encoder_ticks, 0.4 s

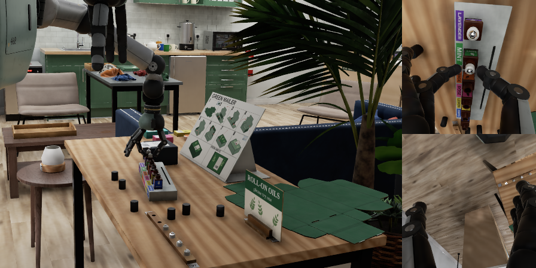R joints 165 55 -134 131 -84 42 62, 366 -302 499, 0 0 -100, 0 100 0, 126, tips 0 -75 145, 23 74 147, 0 74 147, -23 74 147. L joints 80 77 -112 84 -60 2 -73, 403 567 96, -4 -2 -100, 99 16 -4, 21, tips 0 20 144, 23 -83 142, 0 -19 146, -23 -83 143. Torso joints 851. Base. Camera 487 -1164 566, 5 97 -22, 100 -5 3
3920,2671,525,3539,1091,2527,2759,126,0,-75,145,23,74,147,0,74,147,-23,74,147,2959,2926,773,3008,1363,2069,1219,21,0,20,144,23,-83,142,0,-19,146,-23,-83,143,851,0,0,2048

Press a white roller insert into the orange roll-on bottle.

3919,2671,524,3538,1091,2526,2758,126,0,-75,145,23,74,147,0,74,147,-23,74,147,2959,2895,816,3140,1318,2006,1396,41,0,31,145,23,-101,130,0,-28,146,-23,-100,131,851,0,0,2048
